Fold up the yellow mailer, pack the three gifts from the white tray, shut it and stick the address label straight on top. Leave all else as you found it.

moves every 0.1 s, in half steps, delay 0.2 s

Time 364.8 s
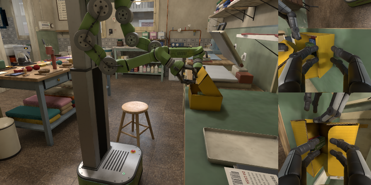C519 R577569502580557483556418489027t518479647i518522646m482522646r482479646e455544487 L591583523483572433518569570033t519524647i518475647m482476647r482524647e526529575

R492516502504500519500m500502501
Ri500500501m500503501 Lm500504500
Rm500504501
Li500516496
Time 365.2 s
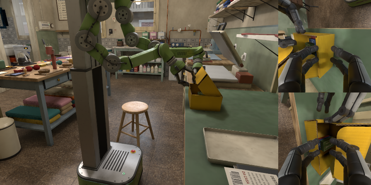C519 R574573503568572486570430486027t518479647i518521646m482521646r482479646e459542489 L591583523483572433519569570033t519524647i518476647m482476647r482524647e526529575

R498500499t500497500i500502500m500507501r500497500
R490496501t500492499i500508499m500514500r500492500 Li500516495
R479490503m500515500
R473488504t500495500i500505500m500514500
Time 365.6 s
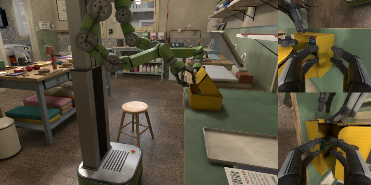C519 R573573503568573487571431486029t518477647i518522647m482524647r482478647e459542489 L591583523483572433519569570033t519524647i518476647m482476647r482524647e526529575

R471488504499500502500
R475478505499500504500m500506500
R477468506501500506500m500503500
R477462506501500506500m500501500
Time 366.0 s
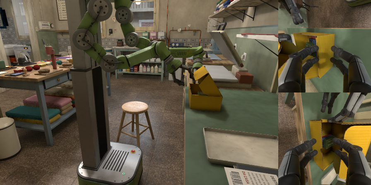C519 R567570504567573487572432486042t518471647i518529647m482538647r482471647e455541488 L591583523484572433519569570032t519524647i518476647m482476647r482524647e526529575

R478460504501500506500m500499500
R483454503500500507500m500497500
R492448502502500508500m500494500
R494444501502500508500m500492500
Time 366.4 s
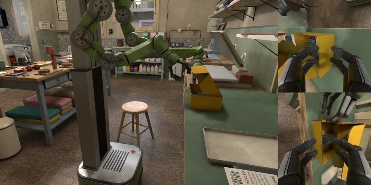C519 R563562505564576487574434485042t518471647i518529647m482538647r482471647e454538487 L591583523484572433519569570032t519524647i518476647m482476647r482524647e526529575

R498442499502500508500m500493500
R514444497500500507500
R531446494500500507500 Lm500503500
R539446492502502508500
